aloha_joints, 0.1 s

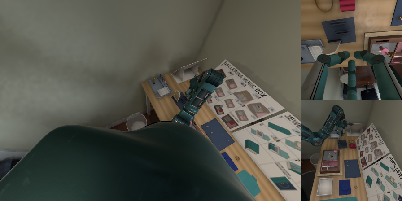R joints 11 31 112 19 -109 165, 519 -46 964, -6 3 -100, -95 -30 5, 13, tips 0 -15 153, 13 7 153, -13 8 153. Torso joints 651. Base. Camera 88 29 1527, 43 22 -88, 45 -89 0
[0.187, 0.540, 1.951, 0.339, -1.895, 2.871, 0.09, 0.000, -0.015, 0.153, 0.013, 0.007, 0.153, -0.013, 0.008, 0.153, 0.651, 0.000, 0.000, 0.000]

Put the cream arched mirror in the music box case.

[0.093, 0.576, 1.866, 0.333, -1.842, 2.888, 0.09, 0.000, -0.015, 0.153, 0.012, 0.008, 0.153, -0.014, 0.008, 0.153, 0.651, 0.000, 0.000, 0.000]
